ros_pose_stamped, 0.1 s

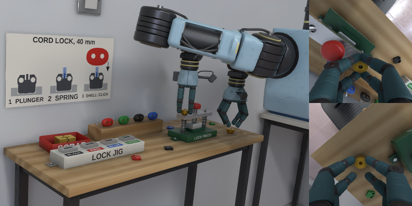R 332 -77 41, 0 0 -100, 57 82 0, 18, tips 19 -17 131, 19 17 131, -19 17 131, -19 -17 131. L 376 144 100, 0 0 -100, -62 78 0, 0, tips 19 4 130, 19 -6 130, -19 -4 129, -19 5 130. Base. Camera -417 1113 360, 68 -71 -19, -71 -70 9
right_pose: {position: {x: 0.3324, y: -0.0768, z: 0.0414}, orientation: {x: 0.301, y: 0.954, z: 0.000, w: 0.000}}
right_gripper: {position: 0.0177}
right_thumb: {thumb_x: 0.0188, thumb_y: -0.0173, thumb_z: 0.1313}
right_index: {index_x: 0.0186, index_y: 0.0166, index_z: 0.1308}
right_middle: {middle_x: -0.0186, middle_y: 0.0167, middle_z: 0.1310}
right_ring: {ring_x: -0.0186, ring_y: -0.0166, ring_z: 0.1312}
left_pose: {position: {x: 0.3765, y: 0.1437, z: 0.1002}, orientation: {x: -0.329, y: 0.944, z: -0.001, w: 0.000}}
left_gripper: {position: 0.0000}
left_thumb: {thumb_x: 0.0195, thumb_y: 0.0043, thumb_z: 0.1296}
left_index: {index_x: 0.0186, index_y: -0.0061, index_z: 0.1302}
left_middle: {middle_x: -0.0186, middle_y: -0.0042, middle_z: 0.1294}
left_ring: {ring_x: -0.0186, ring_y: 0.0053, ring_z: 0.1295}
base: {forward: 0.0000, left: 0.0000, turn_left: 0.000}

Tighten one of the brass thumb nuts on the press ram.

right_gripper: {position: 0.0183}
right_thumb: {thumb_x: 0.0188, thumb_y: -0.0174, thumb_z: 0.1307}
right_index: {index_x: 0.0186, index_y: 0.0175, index_z: 0.1312}
right_middle: {middle_x: -0.0186, middle_y: 0.0171, middle_z: 0.1312}
right_ring: {ring_x: -0.0186, ring_y: -0.0170, ring_z: 0.1313}
left_pose: {position: {x: 0.3765, y: 0.1438, z: 0.1006}, orientation: {x: -0.265, y: 0.964, z: 0.000, w: 0.000}}
left_gripper: {position: 0.0056}
left_thumb: {thumb_x: 0.0185, thumb_y: 0.0133, thumb_z: 0.1306}
left_index: {index_x: 0.0186, index_y: -0.0131, index_z: 0.1303}
left_middle: {middle_x: -0.0186, middle_y: -0.0132, middle_z: 0.1304}
left_ring: {ring_x: -0.0186, ring_y: 0.0133, ring_z: 0.1305}
base: {forward: -0.0001, left: 0.0000, turn_left: 0.000}
